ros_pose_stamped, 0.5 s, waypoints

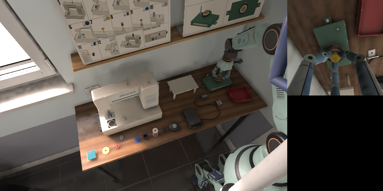R 511 -134 840, 0 0 -100, -72 69 0, 21, tips 0 -18 147, 16 9 146, -16 10 146. Base. Camera -41 505 1740, 53 -11 -84, -30 -95 -6
pose: {position: {x: 0.5109, y: -0.1344, z: 0.8404}, orientation: {x: 0.393, y: -0.920, z: -0.001, w: 0.001}}
gripper: {position: 0.0210}
thumb: {thumb_x: 0.0000, thumb_y: -0.0183, thumb_z: 0.1465}
index: {index_x: 0.0158, index_y: 0.0088, index_z: 0.1464}
middle: {middle_x: -0.0164, middle_y: 0.0097, middle_z: 0.1464}
base: {forward: 0.0000, left: 0.0000, turn_left: 0.000}

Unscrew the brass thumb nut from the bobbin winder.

pose: {position: {x: 0.5106, y: -0.1342, z: 0.8404}, orientation: {x: 0.340, y: -0.940, z: 0.000, w: -0.002}}
gripper: {position: 0.0298}
thumb: {thumb_x: 0.0000, thumb_y: -0.0234, thumb_z: 0.1467}
index: {index_x: 0.0203, index_y: 0.0115, index_z: 0.1467}
middle: {middle_x: -0.0206, middle_y: 0.0119, middle_z: 0.1467}
base: {forward: 0.0001, left: -0.0002, turn_left: 0.000}
